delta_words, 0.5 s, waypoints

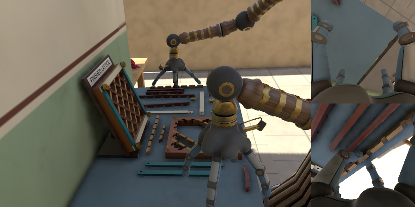R 67 689 1735, 0 100 0, 13 0 99, 6, tips 0 -13 178, 142 0 160, 0 13 178, -143 0 160. L 136 543 642, 0 100 0, 89 0 -46, 195, tips 0 110 179, 110 0 179, 0 -110 179, -110 0 179. Base. Camera 713, -4 42 91, 100 9 0

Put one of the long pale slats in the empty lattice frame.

R up 8 close 6t500513492i502500499m500480487r498500499 L right 0 B500500500
